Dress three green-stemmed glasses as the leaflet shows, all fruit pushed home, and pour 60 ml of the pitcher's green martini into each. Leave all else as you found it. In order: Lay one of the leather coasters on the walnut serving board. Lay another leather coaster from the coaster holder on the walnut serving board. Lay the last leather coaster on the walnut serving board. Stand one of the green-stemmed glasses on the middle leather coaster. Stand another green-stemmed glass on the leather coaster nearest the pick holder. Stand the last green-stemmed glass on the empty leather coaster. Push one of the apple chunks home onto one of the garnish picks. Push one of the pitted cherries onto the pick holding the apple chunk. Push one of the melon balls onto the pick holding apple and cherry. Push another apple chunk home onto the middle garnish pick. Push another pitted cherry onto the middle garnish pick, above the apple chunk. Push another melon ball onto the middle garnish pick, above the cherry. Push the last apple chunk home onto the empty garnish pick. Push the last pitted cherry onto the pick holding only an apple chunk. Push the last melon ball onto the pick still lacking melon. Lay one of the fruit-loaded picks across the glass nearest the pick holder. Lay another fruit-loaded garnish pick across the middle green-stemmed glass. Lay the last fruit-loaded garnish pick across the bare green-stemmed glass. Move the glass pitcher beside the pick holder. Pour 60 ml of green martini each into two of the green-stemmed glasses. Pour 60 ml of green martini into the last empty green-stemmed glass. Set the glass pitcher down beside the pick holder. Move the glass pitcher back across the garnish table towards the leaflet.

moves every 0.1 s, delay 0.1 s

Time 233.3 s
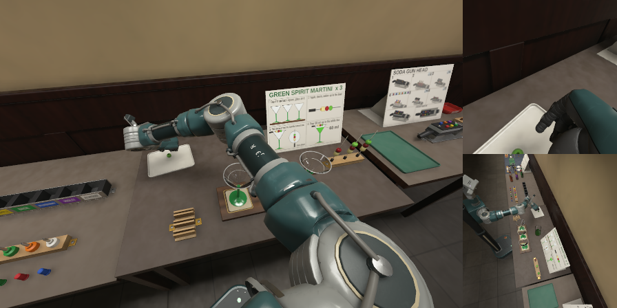C546 R429627381471590531574500567018t515523624i515570625m506543574r490540566l479539559e500555332 E462546

R496520503
R494527505e484518492
R493528506
R493525505
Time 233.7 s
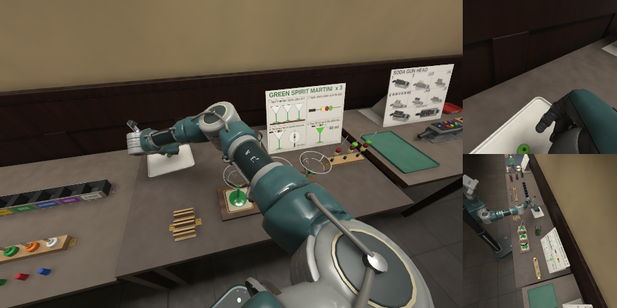C546 R427635383471591531574500567018t515523624i515570625m506543574r490540566l479539559e497560330 E462546

R495523504
R497513503
hold
R500499499500500500500
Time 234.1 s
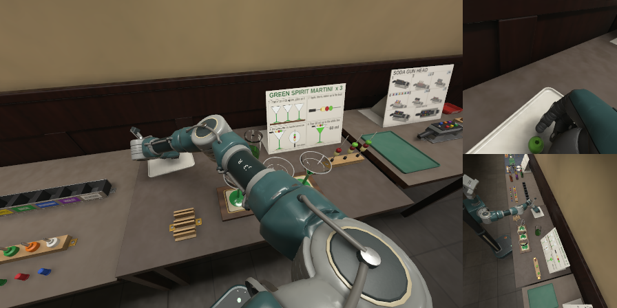C546 R425643385471591531574500567018t515523624i515570625m506543574r490540566l479539559e492567326 E462546

Rt500502500i500498500
Rt500505500i500495500
hold
R500499498t500505500i500495500
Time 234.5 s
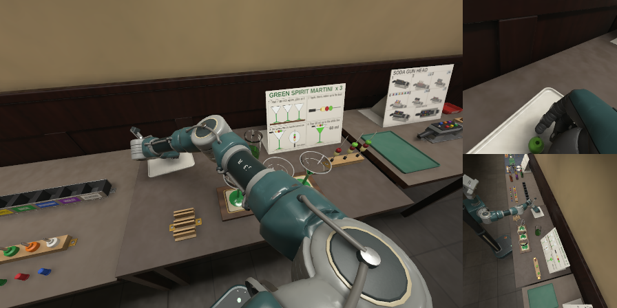C546 R425643386471591531574501567014t515526624i515567625m506543574r490540566l479539559e492567326 E462546

Rt500504500i500495500
Rt500504500i500495500
Rt500504500i500495500
Rt500502499i500497499
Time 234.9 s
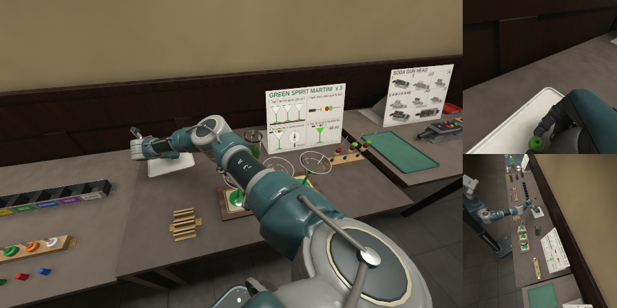C546 R425643385471591531574501567008t515530625i515563626m506543574r490540566l479539559e492567326 E462546

Rt501506498i501493498m500500499r500500499l500500499
Rt501511497i502488496m500500497r500500497l501500497
Rt501513496i502488496
Rt501513496i502487496m500500497r500500497l501501497
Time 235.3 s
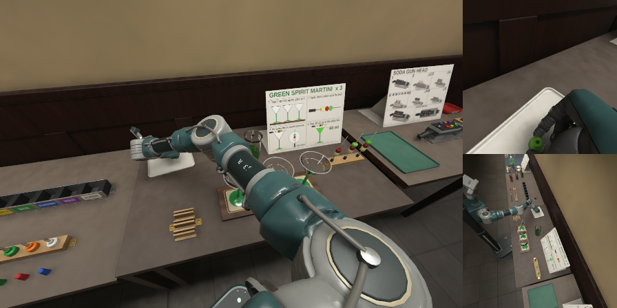C546 R425643385471591531574501567006t515531624i516561625m506543572r490540564l479539558e492567326 E462546

Rm500500497r500500497l501500497
Rm500500497l500500498
Rm500500497r500500497l500500498
hold
Rm500500497r500501497l500501498
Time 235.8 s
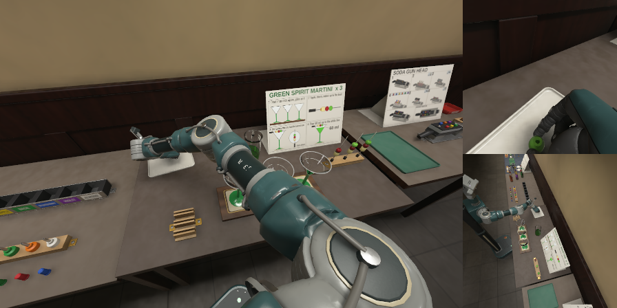C546 R425643385471591531574501567005t515532624i515561625m506543568r491540560l479539554e492567326 E462546

R501499498
Rt502512497m500500497l500501498
R501499498m500500497r499501499
R501499498
hold
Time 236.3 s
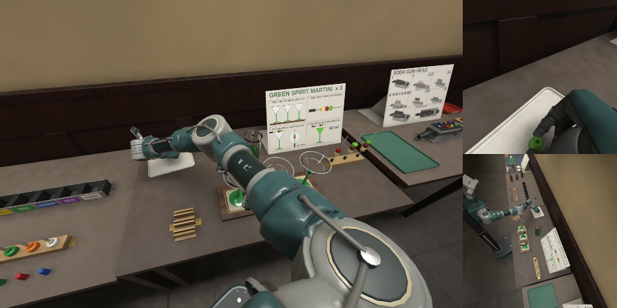C546 R425643385471591531574501567006t515532624i515561625m507544564r490541557l479541552e492567327 E462546

Rm500502499r500501499l500501499
R500494498
R501482498
R506471498
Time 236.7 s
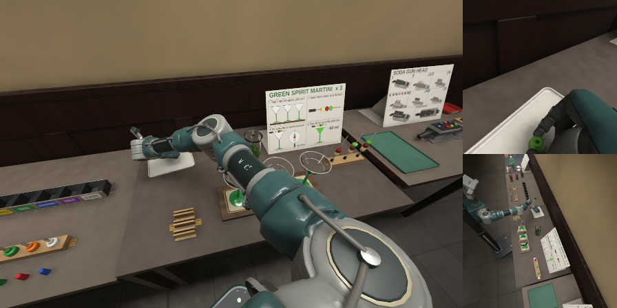C546 R426643385471591531574500567006t515532624i515561625m507545563r490542556l478542551e493566327 E462546

R518466498e521475514
R531466497500502500500e533470516
R542468496
R548471494500503500500
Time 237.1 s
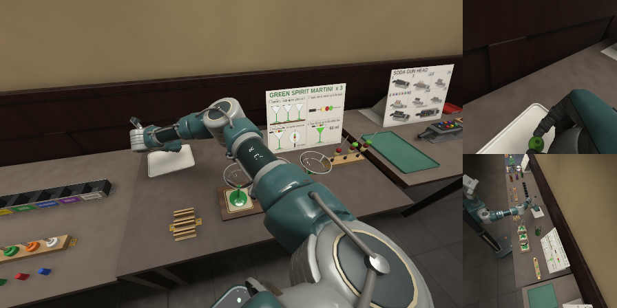C546 R432630385471590531574500567007t515532624i515561625m507545562r490542556l478542550e502557332 E462546

R551473494500503499500
R551473494500503499500
R550473494500503500500e549480504
R550473495499503500500
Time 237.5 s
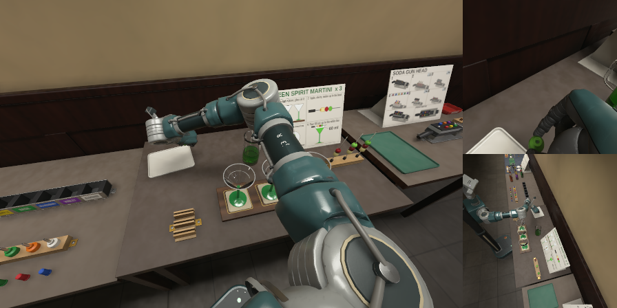C546 R452619383473590533577500564007t515532624i515561625m507545562r490542556l478542550e522548337 E462546

R551472495499503499500
R551472495500503499500
R551473494500503500500
R551475494500503500500e549493489
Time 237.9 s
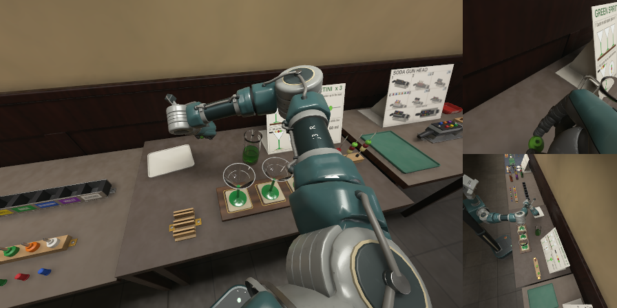C546 R473608381474591534579500561007t515532624i515561625m507545562r490542556l478542550e543541337 E462546

R552477494500503499500e549496486
R552480495500503499500e549500483
R553483495500503500500e551505479
R553485494500503500500
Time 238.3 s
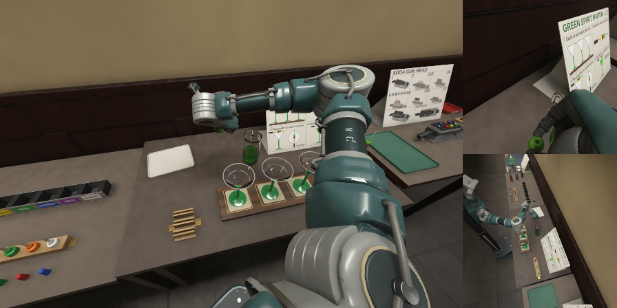C546 R494598380475591535582500557007t515532624i515561625m507545562r490542556l478542550e564540331 E462546

R554487494500503499500
R554490494500503499500
R555493494500503500500
R555495494500503500500
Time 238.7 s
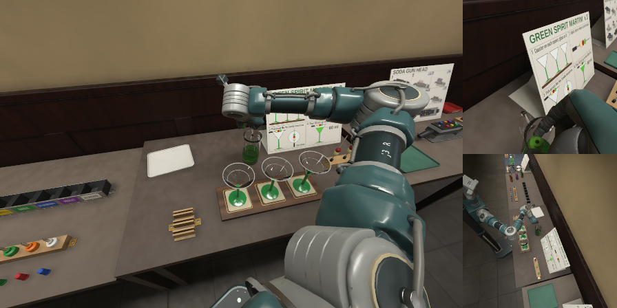C546 R516593378477591535584500554007t515532624i515561625m507545562r490542556l478542550e584545321 E462546

R557497494500503500500
R557499494500503499500
R557500494500503499500
R556500494500504500500
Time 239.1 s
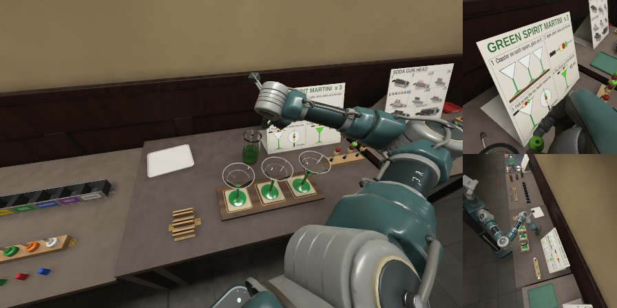C546 R539591376478591536586501551007t515532624i515561625m507545562r490542556l478542550e600556306 E462546

R557500493500504500500e520531458
R557499493
R557500494501503500500
R557500494501503499500
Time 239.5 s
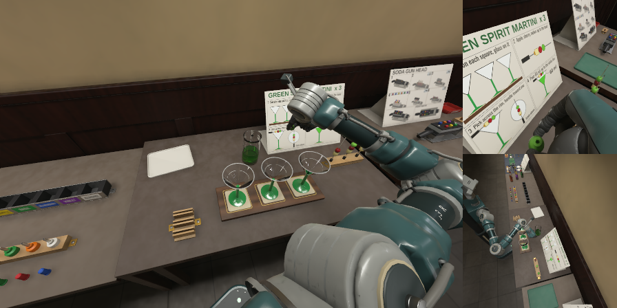C546 R563592375479591537588501547007t515532624i515561625m507545562r490542556l478542550e608569289 E462546

R556500494501503499500
R556499494500503500500e505516470
R556500494500503500500e503515474
R556500494500503500500e502511477
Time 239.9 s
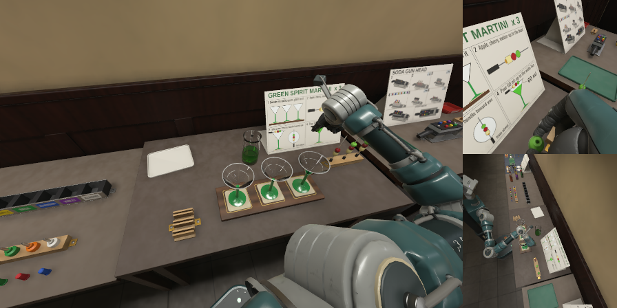C546 R586592373481591538590501544007t515532624i515561625m507545562r490542556l478542550e612576275 E462546

R556500494500504499500e502507480
R553499495e501505485
R544499496501503499500
R531499497
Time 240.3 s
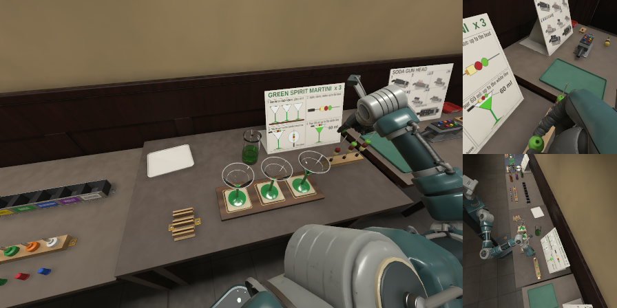C546 R609592371483591538592501540007t515532624i515561625m507545562r490542556l478542550e612579266 E462546

R515500498
hold
hold
hold
